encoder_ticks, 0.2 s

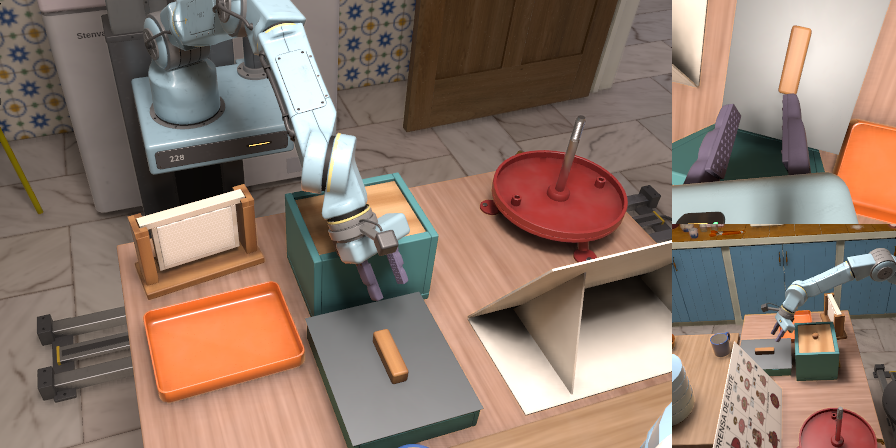R joints -17 54 -15 60 22 40 137, 813 162 154, 54 22 -82, 39 -92 2, 40. Torso joints 483. Base. Camera 1419 -116 878, -70 25 -67, 31 95 2
1853,2663,1881,2735,2293,2504,3607,40,483,0,0,2048

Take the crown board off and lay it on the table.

1888,2604,1951,2804,2288,2518,3481,40,483,0,0,2048
